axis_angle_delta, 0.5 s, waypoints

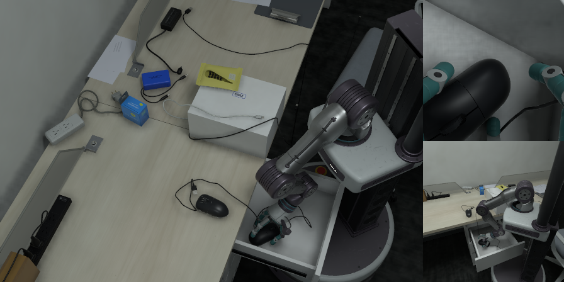R 336 52 529, 69 13 -72, 50 -80 34, 79, tips 0 -48 123, 38 22 124, -40 23 124. Camera 763 677 2280, -21 -49 -84, -91 41 -2

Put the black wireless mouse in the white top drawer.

position: -0.2 0.1 0.6; rotation: -0.20 0.98 -0.02 2.1; gripper: 9.0; thumb: 0.0 -0.3 0.0; index: 0.6 0.3 -0.1; middle: -0.5 0.2 -0.1
